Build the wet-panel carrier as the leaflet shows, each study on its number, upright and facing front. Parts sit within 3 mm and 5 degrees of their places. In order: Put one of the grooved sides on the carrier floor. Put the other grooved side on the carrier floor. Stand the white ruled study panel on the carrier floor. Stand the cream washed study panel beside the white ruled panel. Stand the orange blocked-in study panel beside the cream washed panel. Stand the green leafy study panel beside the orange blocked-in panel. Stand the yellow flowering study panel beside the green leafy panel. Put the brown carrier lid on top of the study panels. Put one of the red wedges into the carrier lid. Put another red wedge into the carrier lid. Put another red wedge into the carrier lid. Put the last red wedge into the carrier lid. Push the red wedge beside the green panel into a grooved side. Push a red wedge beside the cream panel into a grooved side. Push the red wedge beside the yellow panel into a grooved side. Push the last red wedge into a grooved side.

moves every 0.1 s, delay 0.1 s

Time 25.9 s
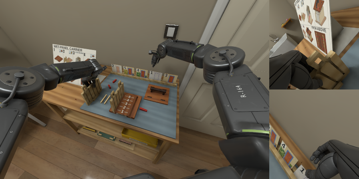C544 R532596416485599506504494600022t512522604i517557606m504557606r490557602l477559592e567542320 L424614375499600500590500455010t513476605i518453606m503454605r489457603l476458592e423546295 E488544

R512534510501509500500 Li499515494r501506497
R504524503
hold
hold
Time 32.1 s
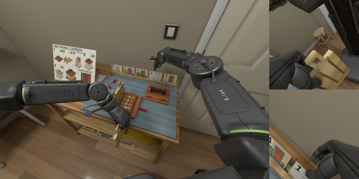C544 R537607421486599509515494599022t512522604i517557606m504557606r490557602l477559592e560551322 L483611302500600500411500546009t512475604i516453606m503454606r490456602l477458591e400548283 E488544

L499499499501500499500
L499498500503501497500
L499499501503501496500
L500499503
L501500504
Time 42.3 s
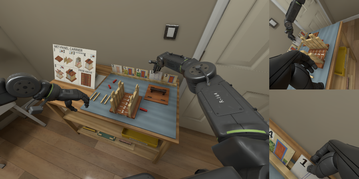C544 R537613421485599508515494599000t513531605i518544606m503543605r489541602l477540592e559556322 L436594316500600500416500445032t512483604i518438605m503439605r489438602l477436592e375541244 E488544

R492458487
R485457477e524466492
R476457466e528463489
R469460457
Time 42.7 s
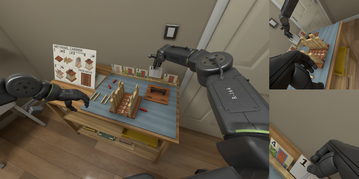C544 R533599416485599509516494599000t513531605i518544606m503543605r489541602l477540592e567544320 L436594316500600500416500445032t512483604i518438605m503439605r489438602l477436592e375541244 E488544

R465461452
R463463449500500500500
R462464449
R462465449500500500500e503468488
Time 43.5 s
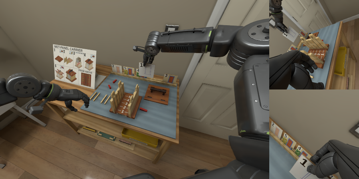C544 R510576385485598510516492598000t513531604i518544606m503542604r489541602l477540592e573522312 L436594316500600500416500445032t512483604i518438605m503439605r489438602l477436592e375541244 E488544

R459478445
R458483444e480478494
R457486443e474474492
R457488443500500500500e470473491
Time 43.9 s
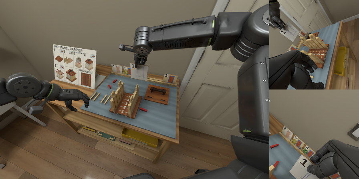C544 R496570367485598511516492598000t513531604i518544606m503542604r489541602l477540592e568515309 L436594316500600500416500445032t512483604i518438605m503439605r489438602l477436592e375541244 E488544

R457488443e467475490
R457488443e463472486
R460493446e460473484
R463502449e459476484
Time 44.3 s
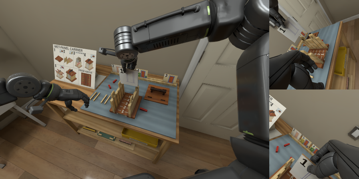C544 R484567352485598511516491598000t513531604i518544606m503542604r489541602l477540592e561508306 L436594316500600500416500445032t512483604i518438605m503439605r489438602l477436592e375541244 E488544

R472513461e465485489
R483521475
R493521488
hold
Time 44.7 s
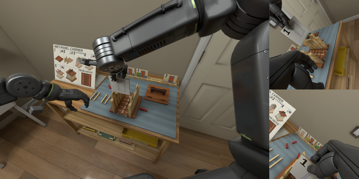C544 R476572340486598511516491598000t513531604i518544606m503542604r489541602l477540592e549502303 L437594317500600500416500445032t512483604i518438605m503439605r489438602l477436592e375541245 E488544

hold
hold
hold
R501500499t500514495i498490496
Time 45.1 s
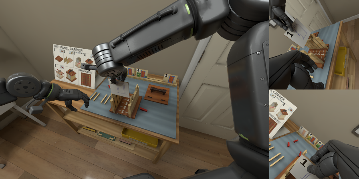C544 R475573339485598511516492598000t513531604i518544606m503542604r489541602l477540592e548503303 L436594316500600500416500445032t512483604i518438605m503439605r489438602l477436592e375541245 E488544

R501501500
R501506500500500499500
R500511501499500497500
R499516501499500496500
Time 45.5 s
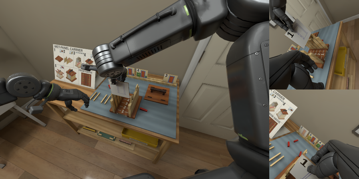C544 R475575339486599511516492598000t512531604i516544606m503542604r489541602l477540592e547503303 L436594316500600500416500445032t512483604i518438605m503439605r489438602l477436592e375541245 E488544

R498518501499500496500
R498519501499500496500
R499519501499500497500
R500517501
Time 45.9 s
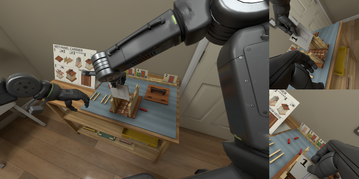C544 R475580340491599509516492598000t512531604i516544606m503542604r489541602l477540592e544505305 L437594316500600500416500445032t512483604i518438605m503439605r489438602l477436592e375541245 E488544

R500514500e491505503
R499510500500500499500
R498506500500500500500
R500503500501500502500
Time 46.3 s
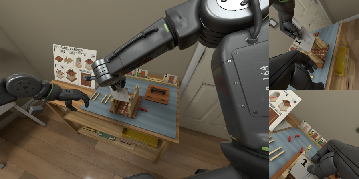C544 R474585340492599509516492598000t512531604i516544606m503542604r489541602l477540592e540507306 L437594316500600500416500445032t512483604i518438605m503439605r489438602l477436592e375541245 E488544

R504501499501500505500
R507501498502500507500
R508502497502500507500t500514495i500491497r500499500e516506507
R507505497e513511509
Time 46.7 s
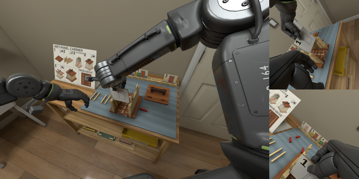C544 R475586340487599510516492598000t512531604i516544606m503542604r489541602l477540592e542507306 L437594316500600500416500445032t512483604i518438605m503439605r489438602l477436592e375541245 E488544

R506507497e509513510
R503506498
hold
hold
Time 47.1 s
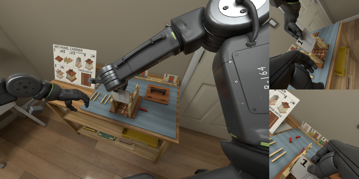C544 R476588340484598511516492598000t512531604i517543606m503543604r489541602l477540592e546511309 L436594316500600500416500445032t512483604i518438605m503439605r489438602l477436592e375541244 E488544

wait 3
R502500500
R502500501
hold
hold
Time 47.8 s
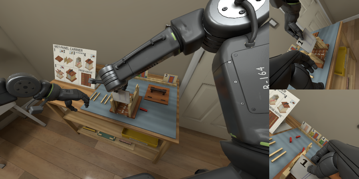C544 R476588340484598511516492598000t512531604i517543606m503542604r489541602l477540592e546511309 L437594316500600500416500445032t512483604i518438605m503439605r489438602l477436592e375541244 E488544

hold
R502501499
R502506499
R501514499
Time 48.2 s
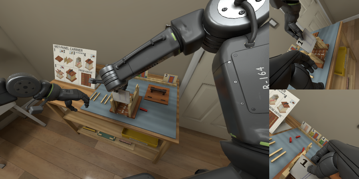C544 R476588340484598511516492598000t512531604i517543606m503542604r489541602l477540592e546511309 L437594316500600500416500445032t512483604i518438605m503439605r489438602l477436592e375541245 E488544

R501523499
R500530498
R501535498501500500500
R501536498
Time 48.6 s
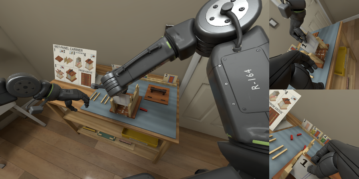C544 R476596340484598511516492598000t512531604i517543606m503542604r489541602l477540592e544514312 L437594316500600500416500445032t512483604i518438605m503439605r489438602l477436592e375541245 E488544

R501535498
R501532499e496530514
R501526499
R501519499t500511496i500494497m501498499
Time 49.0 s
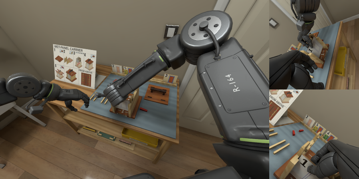C544 R476608340485598512516491598000t512531604i517543606m503543604r489541602l477540592e541524316 L437594316500600500416500445032t512483604i518438605m503439605r489438602l477436592e375541245 E488544

R501511499t500504499i500498499m500499500r500499500
Rt500499500i500501500m500501500r500501500l500501500
Rt500499500i500502501m499502500r500502500l500502500
Rt500499500i500503501m500503500r500503500l500503500
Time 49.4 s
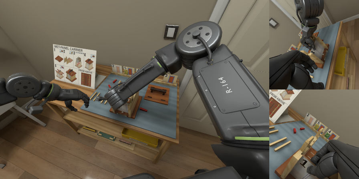C544 R476611340485598512516491598002t512529605i517543606m503543604r489541602l477541592e540527317 L437594316500600500416500445032t512483604i518438605m503439605r489438602l477436592e375541244 E488544

Rt500499499i500506501m500503500r500503500l500503500
Rt500495499i499508499m500507500r500507500l499507500
Rt500493500i500508499m500509501r501509500l499513500
Rt500496500i501508499r501507499l500513500
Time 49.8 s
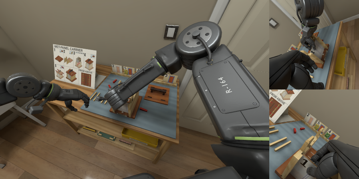C544 R476611340485598512516491598012t512525604i516549606m503550604r489548602l477548592e540527317 L437594316500600500416500445032t512483604i518438605m503439605r489438602l477436592e375541244 E488544

Rr500507500
Rt501501500
Rm500501500
hold
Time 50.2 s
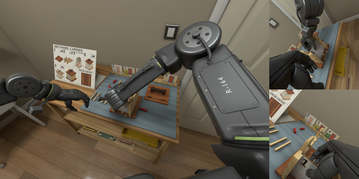C544 R476611340485598512516491598018t513524604i518555606m503554605r489555602l477557592e540527317 L437594316500600500416500445032t512483604i518438605m503439605r489438602l477436592e375541244 E488544

hold
R501493499i500499499 L501492499
R501485500 L501485499
R502475500 L501479499
R502468500e509481493 L501478499
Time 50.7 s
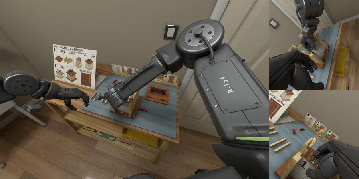C544 R476607340485598512516491598018t513524604i518554605m503554605r489555602l477557592e542525317 L437591316500600500416500445032t512483604i518438605m503439605r489438602l477436592e375540244 E488544

R502464500e510479491 L502483499
R501462500e510478490
R501460500e511479489
R501459500e510479489
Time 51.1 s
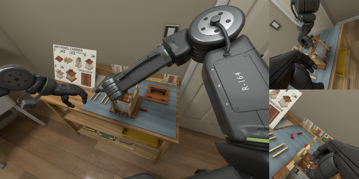C544 R476596340484598512516491598018t513524604i518554605m503554605r489555602l477557592e545518314 L437587316500600500416500445032t512483604i518438605m503439605r489438602l477436592e375539244 E488544

R501463499e506477486
R501470498e501476485 L501499499
R501481497e499482488
Re498490493
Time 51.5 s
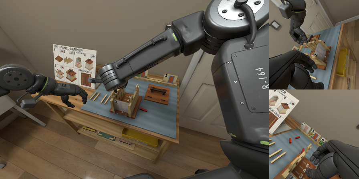C544 R476586340485598512516491598018t513524604i518554605m503554605r489555602l477557592e547512310 L437587316500600500416500445032t512483604i518438605m503439605r489438602l477436592e375539244 E488544

hold
hold
hold
hold
R501499499 B501502497
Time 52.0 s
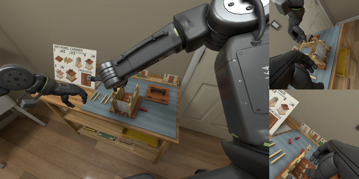C544 R476585340485598512516491598018t513524604i518554605m503554605r489555602l477557592e546509308 L437587316500600500416500445032t512483604i518438605m503439605r489438602l477436592e375539244 E488544

B506507487
B512514472
B519521457
B525528444
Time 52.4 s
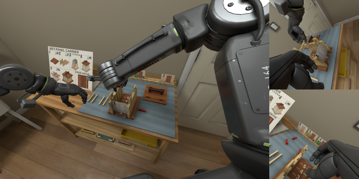C544 R475585341484598512516491598018t513524604i518554605m503554605r489555602l477557592e545510310 L436587317500600501416500445032t512483604i518438605m503439605r489438602l477436592e375539242 E488544

B530532435
B533535428
B535537425
B535537424
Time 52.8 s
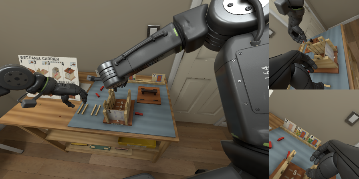C544 R476585340485598512516491598018t513524604i518554605m503554605r489555602l477557592e546510309 L437587317500600500416500445032t512483604i518438605m503439605r489438602l477436592e377539240 E488544

B533535427
B530532433
B526528443
B520523455
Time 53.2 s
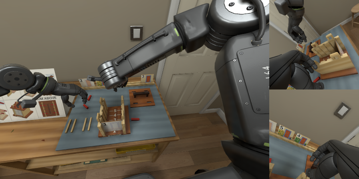C544 R476585340485598512516491598018t513524604i518554605m503554605r489555602l477557592e547509308 L437587316500600500416500445032t512483604i518438605m503439605r489438602l477436592e377539240 E488544

B514516468
B507508483
hold
hold
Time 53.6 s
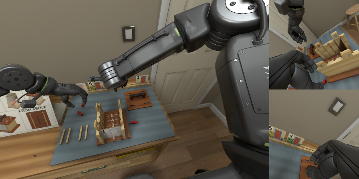C544 R476585340485598512516491598018t513524604i518554605m503554605r489555602l477557592e548509308 L437587316500600500416500445032t512483604i518438605m503439605r489438602l477436592e376539243 E488544

hold
hold
hold
hold
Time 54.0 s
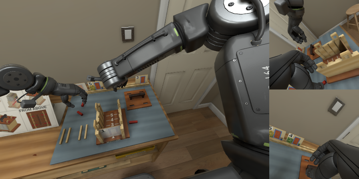C544 R475585340485598512516491598018t513524604i518554605m503554605r489555602l477557592e546510308 L436587316500600500416500445032t512483604i518438605m503439605r489438602l477436592e375539244 E488544

hold
hold
R505500506500498500500t500498500i500502500m500502500r500502500l500502500 L497500506500497501500t500496500i500502500m500504500r500503500l500503500
R509502516500496500500 L492502516501492501500t500495500i500504500m500505500r500505500l500504500
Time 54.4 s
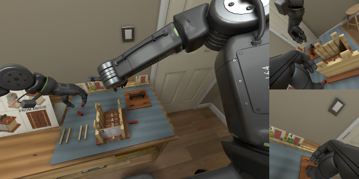C544 R476585340485598512516491598018t513524604i518554605m503555605r489555602l477557592e547510309 L436587317500600500417500445031t512483604i518438605m503439605r489438602l477437592e375539244 E488544

R516505531500493500500r500502500 L484504530501486502500t500495500m500504500l500504500
R523507543500490500500 L478506541502481503500i500504500
R528509552499488500500 L473507550502477504500t500497499i500501500m500501499e510493522
R531510557500487500500e538529513 L470508556503474504500t500499500m500501500e513491526
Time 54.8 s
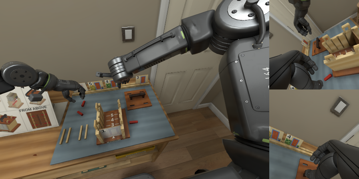C544 R481587352484598509506492599021t513522604i518556605m503556605r489557602l477559592e555514311 L430589328497600501428498431022t513478604i518443605m503443605r489443602l477441592e377538249 E488544

R532510559500486500500e535531512 L468507558503472504500t500498500m500501500
R533510561500486500500e533536512 L467507559504472505500t501494499i500503500m500502500
R533510562500486500500e528538511 L466508559504472505500t500501500i500501500m500499500
R533510562500486500500 L466508560504472505500m500499500
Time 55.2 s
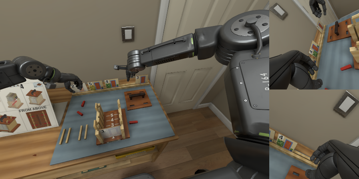C544 R490590371483598506491493599021t513522604i518556605m503556605r489557602l477559592e566524315 L418592347492600502452498412017t513474604i518444605m503445605r489443602l477441592e382535258 E488544

R532509561500486500500 L466508560503472505500
R532510561501486500500 L466507560504471505500
R531510561501486500500 L467508560504472505500e537506546
R530512559501486500500 L468510558504472505500e541512547
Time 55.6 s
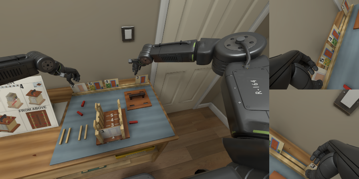C544 R499593389483599502477494597021t513522604i518556605m503556605r489557602l477559592e569532317 L408594363488599501477498403022t513478604i518443605m503443605r489443602l477441592e388536267 E488544

R526519551501488500500 L473518550503476504500e541519544
R521528540501491500500 L478527539503481504500
R513533524501494500500 L486532525502488503500
R506531511 L492530512
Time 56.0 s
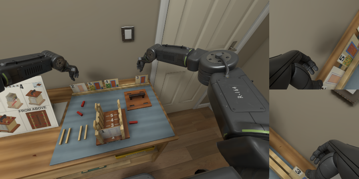C544 R506600405483599500465494593021t513522604i518556605m503556605r489557602l477559592e565545320 L399601379484599499502500400022t513478604i518443605m503443605r489443602l477441592e399540281 E488544

R502521502 L497521504
hold
hold
hold
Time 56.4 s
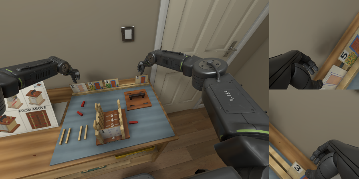C544 R508607407483599501463493593021t513522604i518556605m503556605r489557602l477559592e562552322 L397608381483598500506501400022t513478604i518443605m503443605r489443602l477441592e403546285 E488544

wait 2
L501499498
R499498497
R498498497
hold
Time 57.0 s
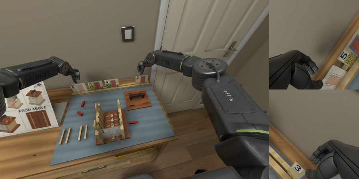C544 R507607407483599501463493593021t513522604i518556605m503556605r489557602l477559592e562552322 L398608381483598500506501400022t513478604i518443605m503443605r489443602l477441592e403546285 E488544

hold
R500499498
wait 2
L500508497501499500500
L499516497
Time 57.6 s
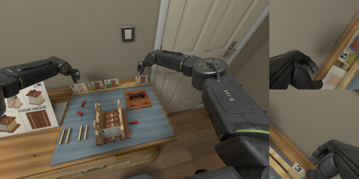C544 R507607407483599501463493593021t513522604i518556605m503556605r489557602l477559592e562552322 L398608381483598500506501400022t513478604i518443605m503443605r489443602l477441592e403546285 E488544

L499523497
L500524497
L501517498
hold
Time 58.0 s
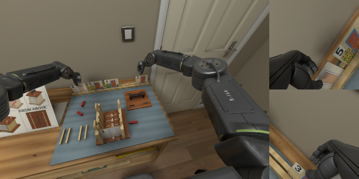C544 R507607407483599501463493593021t513522604i518556605m503556605r489557602l477559592e562552322 L397615381483598500507501400022t513478604i518443605m503443605r489443602l477441592e403550285 E488544

hold
Lt500499500i500501500m500503500r500503500l500503500
Lt500496500i500504500m500505500r500505500l500505500
Lm500505500r500505500l500505500
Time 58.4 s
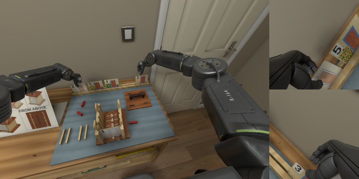C544 R507607407483599501463493593021t513522604i518556605m503556605r489557602l477559592e562552322 L397616381483598500507502400019t513477604i518444605m503446605r489445602l477443592e403551285 E488544

Li500504500m500505500r500505500l500505500
Lt500497500i500504500m500505500r500505500l500505500
Li500504500m500505500r500505500l500505500
Lt500497500i500504500m500505500r500505500l500505500
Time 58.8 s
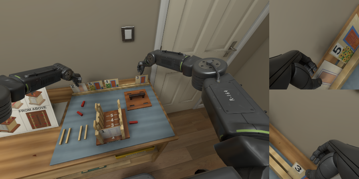C544 R507607407483599501463493593021t513522604i518556605m503556605r489557602l477559592e562552322 L397616381483598500507501400010t513473604i518449605m503452605r489451602l477449592e403551285 E488544

Lt500497500i500504500m500505500r500505500l500506500
Lt500497500i500504500m500505500r500505500l500506500
Lt500497500i500504500
Lt500496500i500504500
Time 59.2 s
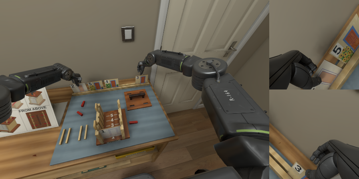C544 R507607407483599501463493593021t513522604i518556605m503556605r489557602l477559592e562552322 L397616381483598500507502400003t513470604i518453605m503457606r489456602l477455592e403551285 E488544

Lt500501500i500504500r500502500
Lt500495499i499502499m500502499r500504500l500503500
Lt501490497i499504498m500504498
Lt501485495i499504497
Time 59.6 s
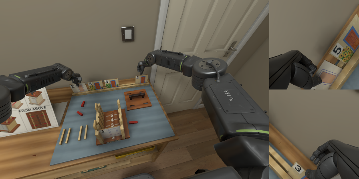C544 R507607407483599501463493593021t513522604i518556605m503556605r489557602l477559592e562552322 L397616381483598500507502400001t513470604i517455605m503458606r489460603l477458592e403551285 E488544

Lt501487495i500505498r501503499
Lt501487496i500507498m501505498l500501500
Lm501506498r501504498
hold
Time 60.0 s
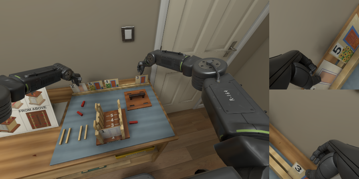C544 R507607407483599501463493593021t513522604i518556605m503556605r489557602l477559592e562552322 L397616381483598500507501400000t513469604i518456605m503458606r489460603l477460592e403551285 E488544

Lt501487495
hold
L500495498
L500486498
L501475497
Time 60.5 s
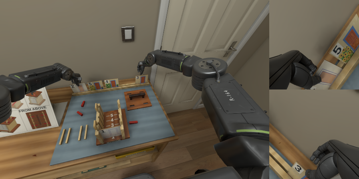C544 R507607407483599501463493593021t513522604i518556605m503556605r489557602l477559592e562552322 L397615381483598500507501400000t513469604i518456605m503459606r489461602l477460592e403550285 E488544

L504464495
L510459488
L519455479
L528457469t500486495m500504498r500501500
